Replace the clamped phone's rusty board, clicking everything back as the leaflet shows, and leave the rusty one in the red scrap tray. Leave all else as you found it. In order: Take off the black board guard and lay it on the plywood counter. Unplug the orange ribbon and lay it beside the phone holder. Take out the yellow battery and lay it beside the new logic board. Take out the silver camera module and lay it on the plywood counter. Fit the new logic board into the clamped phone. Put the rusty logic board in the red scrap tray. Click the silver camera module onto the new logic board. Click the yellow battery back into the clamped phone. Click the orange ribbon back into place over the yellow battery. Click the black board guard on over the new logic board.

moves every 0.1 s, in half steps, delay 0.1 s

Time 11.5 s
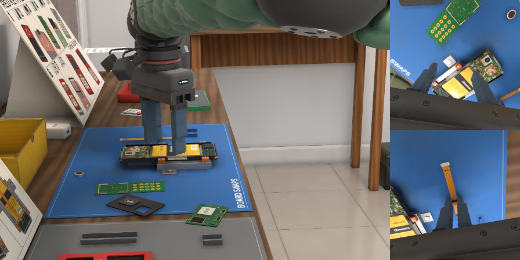C516 R481589539500600500497500600010e545480634 L487579498500600500443500582067e528503380

L512494526500540500500e488510526
L512494526501540502500
L512494526501540502500
L511494524500540500500
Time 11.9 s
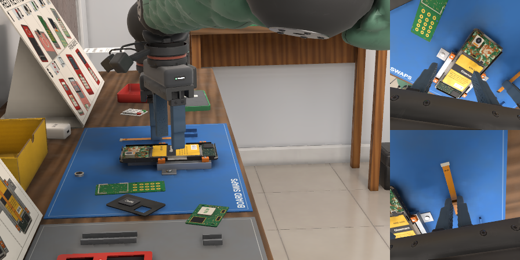C516 R481589539500600500497500600010e545480634 L489579503500600500468500595067e526504384

L509494521500540500500
L506496513500540500500
L506504510500530500500
L508514512
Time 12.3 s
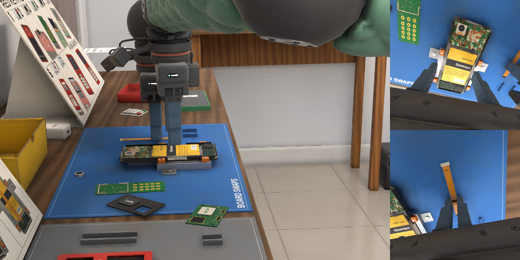C516 R481589539500600500497500600010e545480634 L490579507500600500495500600067e525506386

L508524512500504500500
L504532507
L503526501
L502512496
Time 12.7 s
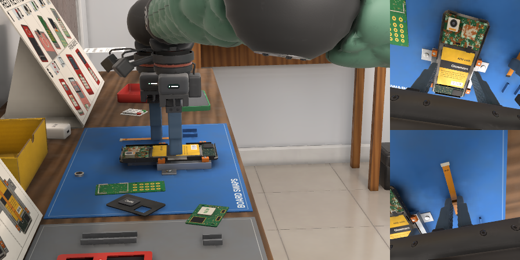C516 R481589539500600500497500600010e545480634 L491585508500600500497500600067e524509388

hold
hold
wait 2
R502498499501500502518 L502498499500500500460
L502498499500500500460
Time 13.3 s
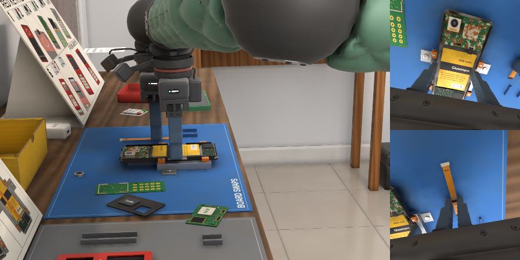C516 R481589539500600500497500600010e545480634 L491585508500600500496500600061e524510388

L502498499500500500460
L502498499501500502490
L502498499501500502490e497502507
L502498499500500500490
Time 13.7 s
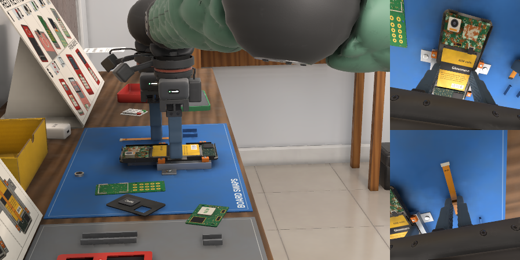C516 R481589539500600500497500600016e544479634 L491585508500600500496500600057e524509388

hold
hold
L502494499
L502478499
R502494496 L504462495
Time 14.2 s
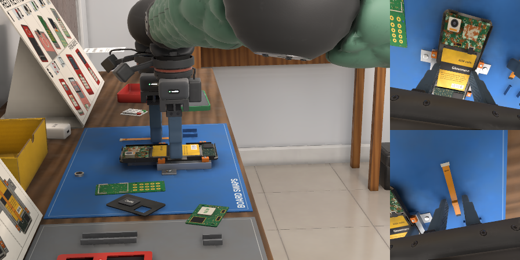C516 R480589539500600500497500600028e544479634 L491584508500600500496500600057e524508388

R500474481 L515462471
R494454461 L525478443
R486454426 L534494416
R478470400 L537506402e531508416
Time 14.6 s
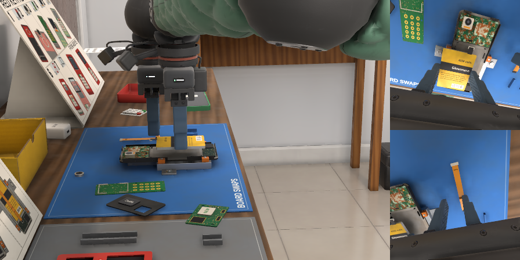C516 R479582532500600500497500600028e541474628 L495580499500600500496500600057e528506378

R473480384 L541512398e537508410
R476484389 L540514403e537512417
R479490401 L535520421e531518430
R482502416 L528528439e523524447
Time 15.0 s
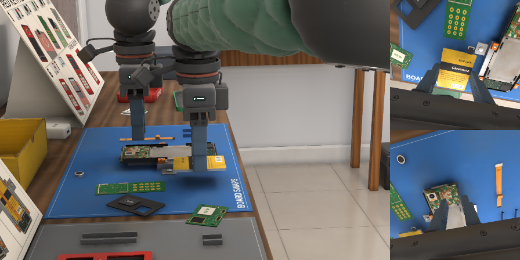C516 R473580509500600501497499600028e530469608 L502583479500600500496500600057e536507360

R489516450 L517530468
R496526483 L507526488
R502520499 L502516499
hold
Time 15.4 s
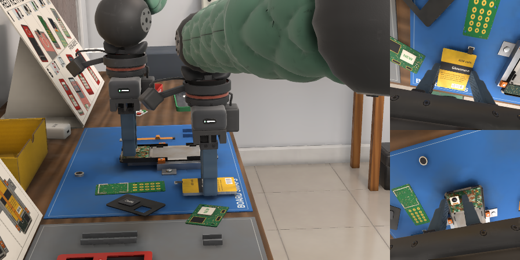C516 R472584503500600500497500600028e525470602 L504589475500600500496500600057e537510356

hold
hold
hold
R503498501500500500472 L502498499500500500510
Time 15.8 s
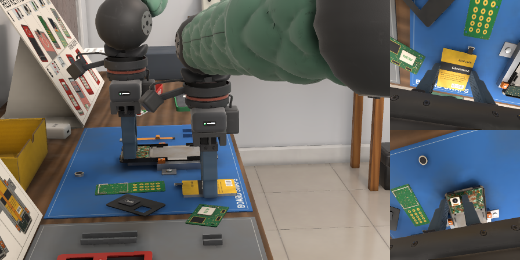C516 R472584502500600500497500600028e525470601 L504589475500600500496500600057e538510356

L503498501500500500507
hold
hold
R502486499 L501486494
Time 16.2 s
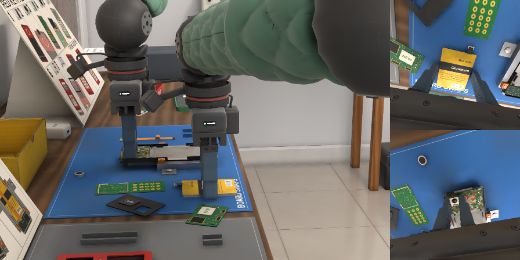C516 R472584503500600500497500600016e525470602 L504589475500600500496500600064e537510356

R502466499 L501466487
R518460513 L502458477501506502500
R544474538e524506544 L503468467501516502500
R565494565 L502480451500526500500
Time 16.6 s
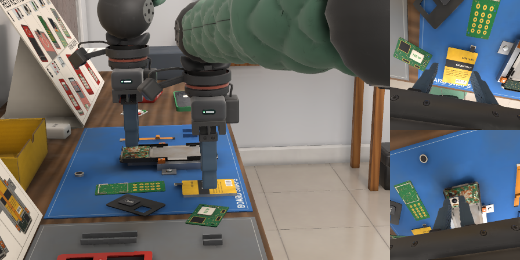C516 R475579506500600500497500600016e529468607 L504583471500600500501500600064e540508352

R577504579 L498482435500532500500e534508450
R580508580 L498484427500534500500e538508447
R582508580 L501484431500530500500e535512451
R582508580 L503494448500522500500e525514465
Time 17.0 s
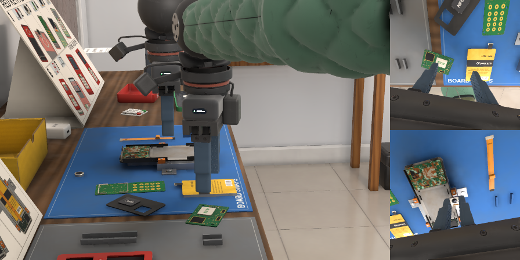C516 R491581523499600500497500600016e542471626 L504580457500600500524500597064e549508341

R582508583 L501510468500514500500
R576512577 L500516486
R568520568
R549526547
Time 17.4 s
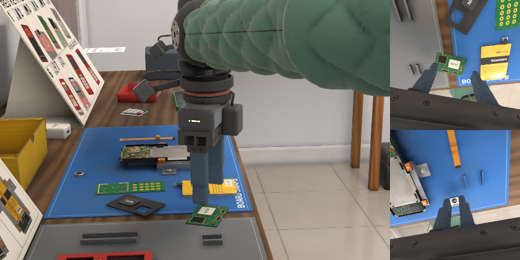C516 R506584538500600499497501600016e557479644 L504582453500600500530500595064e551510338

R525528520 L501498497500500500500
R507524503
hold
R502500499
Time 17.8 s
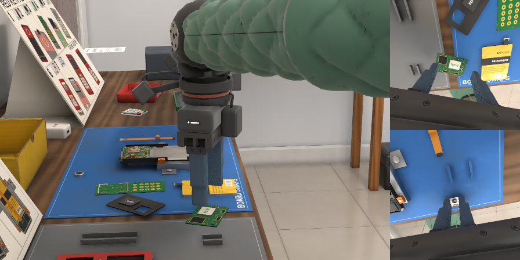C516 R509589541500600500497500600016e557481645 L503583453500600500530500595064e551510337

hold
hold
hold
R502498499500500500515 L502498499500500500467
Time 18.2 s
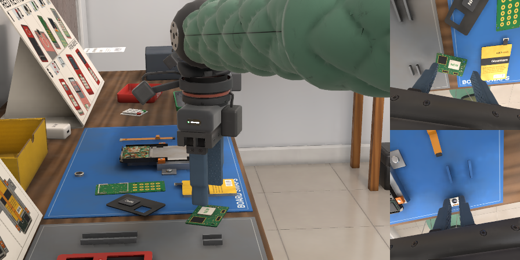C516 R509589541500600500497500600016e558482646 L503582453500600500530500595064e551510338

hold
hold
hold
hold
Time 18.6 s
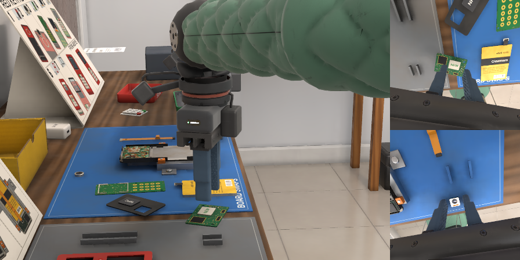C516 R509589541500600500497500600031e558482646 L503583453500600500530500595031e551510338

L503496498
R500494496 L503500498
R489474486e482492483 L503516498
R472456471 L502532496
R446460449 L502534496
R424472430 L502526496
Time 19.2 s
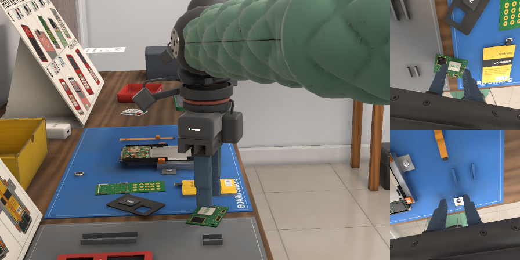C516 R505584537500600500497500600031e553477640 L503587453500600500530500595031e550513337

R413482420 L502512496
R413482420 L502502499
R414484422e423490409 L503502501
R415486424
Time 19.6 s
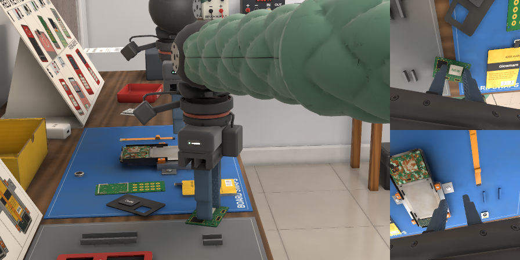C516 R488580522500600500497500600031e538470621 L504589453500600500530500595031e550513338

R428502437
R451518453
R475528476
R492526491
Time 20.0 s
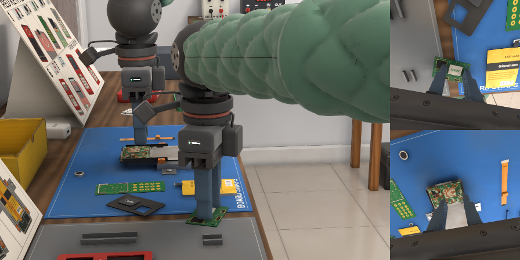C516 R474582510500600500497500600031e529470608 L504589453500600500530500595031e550513338

R502516499
R503504501
hold
hold
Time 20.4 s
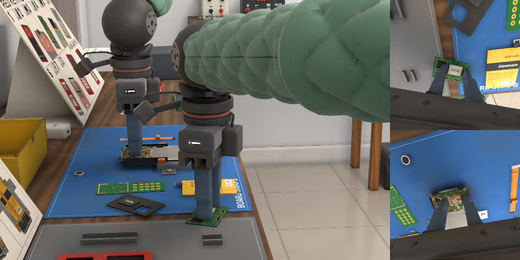C516 R473585509500600500497500600031e528471608 L504589453500600500530500595031e550514338

R503500501500500500469 L502502499500500500469
hold
hold
hold
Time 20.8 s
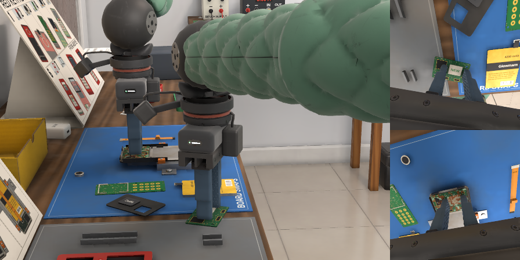C516 R473585509500600500497500600023e528471608 L504589453500600500530500595031e550514338

hold
hold
hold
hold
R503484505 L500486504
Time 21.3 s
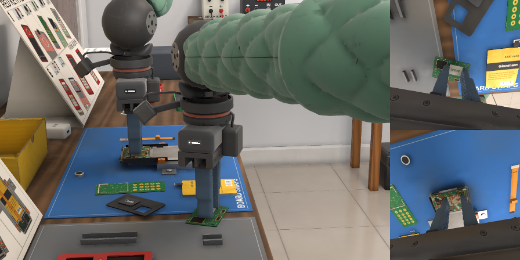C516 R473585509500600500497500600023e528471608 L504589453500600500530500595023e550514338

R501456513 L494458516500498500500
R499440543 L480436539500492500500e475470540
R498446582 L468434568500486500500e457468566
R498468611 L457446592500484500500e444474586
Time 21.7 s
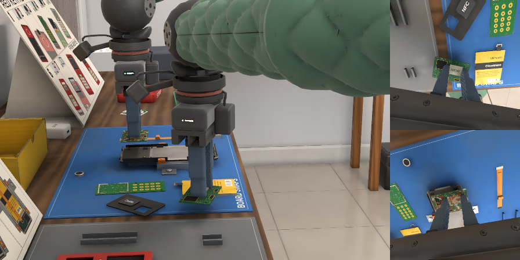C516 R473576518500600500497500600023e535470617 L499579460501600500525500597023e546508345

R494482620 L449460602500484500500e438484599
R493490619 L446476601500482500500e440492603
R493492619 L444486602501482502500
R496494616e548548571 L447496603501482502500
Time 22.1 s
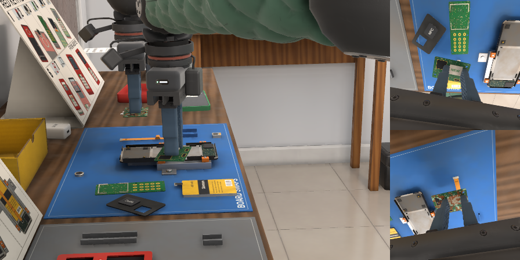C516 R471574543500600499497501600023e548477635 L488574482501600500513500599023e534504365

R495494615e545552566 L447504603501482502500
R495496618 L449512602501482502500
R494496620 L448516600501482502500
R496496619 L460526578501486502500
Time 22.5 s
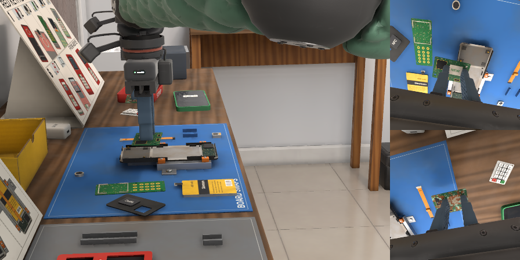C516 R470574567500600499497501600023e561488651 L477576503501600500500500600023e525506387

R495496615 L475534547
R494496616e544558546 L490530518501496502500
R495496618e541562542
R495496618e537560536 L501500497
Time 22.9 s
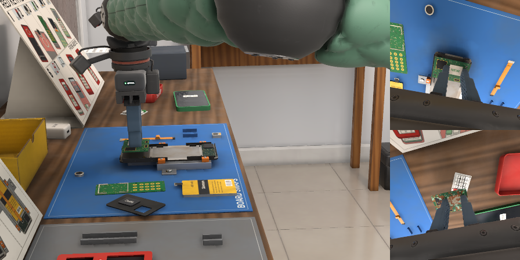C516 R468574591500600499497501600023e572500662 L473582509501600500496500600023e522510393

R496496619
R495500622 L502498499
R493500619
R495508603
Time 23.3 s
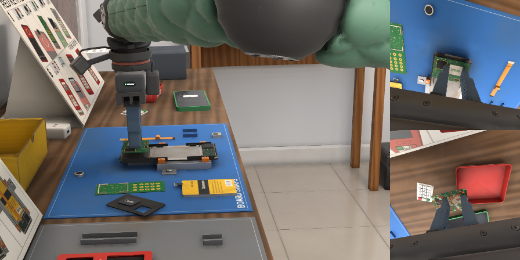C516 R466575616500600499497501600023e582514669 L473582510501600500496500600023e522510393

R498520570
R500522540
R501510516
hold
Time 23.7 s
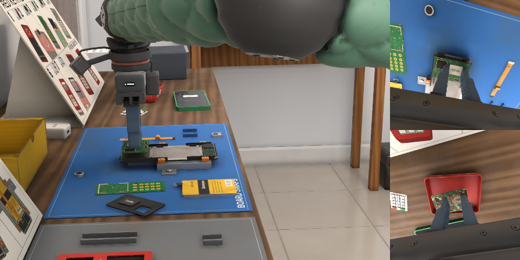C516 R465579627500600500497500600023e585520671 L473582509501600500496500600023e522510393

hold
hold
hold
R504496500
R504494500
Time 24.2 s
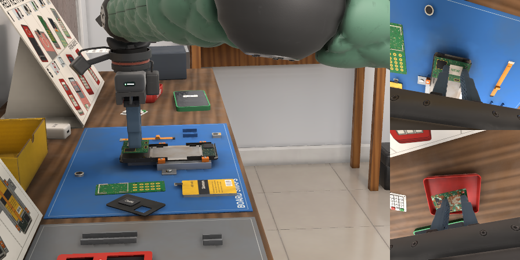C516 R466579627500600500497500600023e585520671 L473582510501600500496500600023e522510393

L503496501
hold
hold
hold
R503524501 L502504496
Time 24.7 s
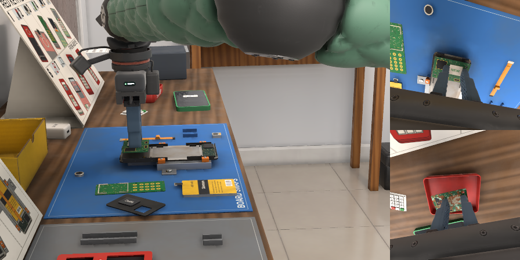C516 R466578627500600500497500600023e585520671 L473582510501600500496500600023e522510394

R500548500 L502510496
R501552502 L502516499e496508512
R502534499 L502512499e495506515
R504516500 L503504498e494512513
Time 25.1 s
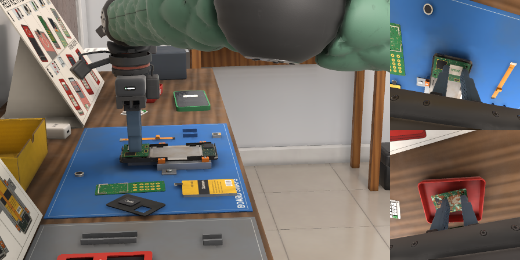C516 R465587627500600500497500600023e584521671 L473585510501600500496500600023e522510394

hold
hold
hold
R504500500500500500510 L502500499501500502510
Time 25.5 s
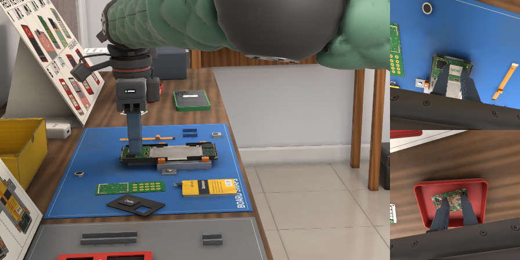C516 R465588627500600500497500600023e584521671 L473585509501600500496500600023e522510394

R504500500500500500508 L502500499500500500508
hold
hold
R504482500 L503486498
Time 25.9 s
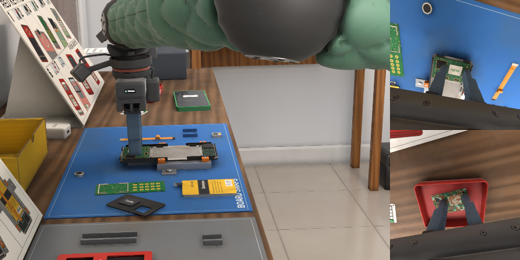C516 R465588627500600500497500600031e584521671 L473585509501600500496500600031e522511394

R503450498e492486495 L506462494
R514430477 L523450476
R534432442 L547466448
R548450412 L567490426
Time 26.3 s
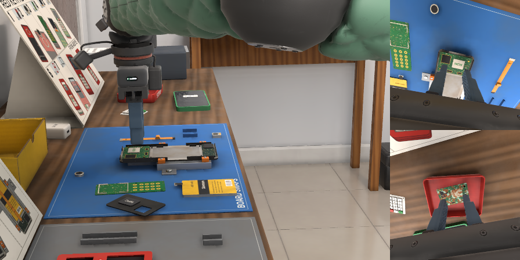C516 R468578622500600500497500600031e585521671 L478579505500600500496500600031e524507387

R554466399 L571502419
R554480399 L568504421500500500500e527498428
R555490401 L567504423e530498428
R556492398 L570504424e533498426
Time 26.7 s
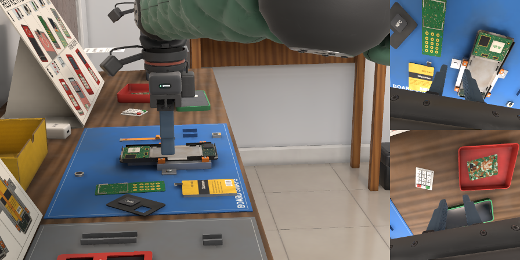C516 R478574602500600500497500600031e585518671 L491580489500600500496500600031e531505370

R556494398 L570504424e535506428
R555496393 L561510432e530508440
R556498395 L541518452
R554498396e459442469 L523520476
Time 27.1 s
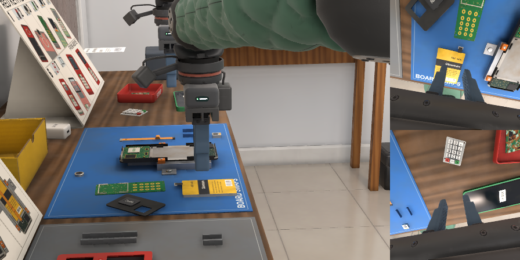C516 R489573580500600501497499600031e580508667 L503582476500600500496500600031e538505356

R554498399
R554502396 L503502498
R554506396
R554514396
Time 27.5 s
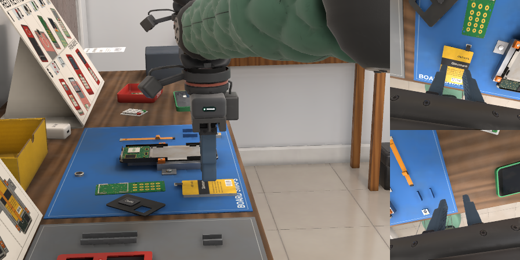C516 R500575560500600500497500600031e572495660 L504584475500600500496500600031e539506355

R552524400e434440442
R544532417e435456444
R532538442e446476456
R519530466
